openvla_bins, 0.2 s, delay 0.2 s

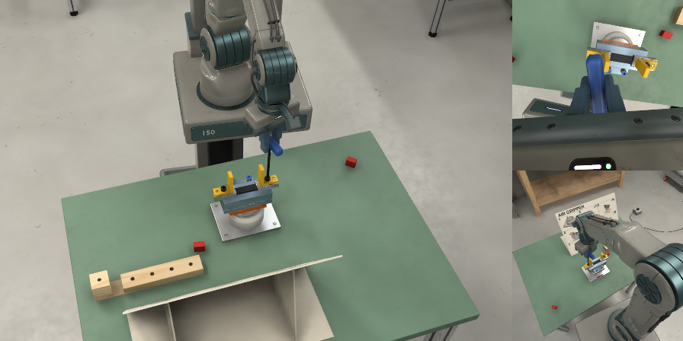R 31 -58 1417, -3 65 76, -85 39 -36, 17. Base. Camera 1292, 3 -65 -76

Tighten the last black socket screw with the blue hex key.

128 127 127 130 92 85 0 128 128 128
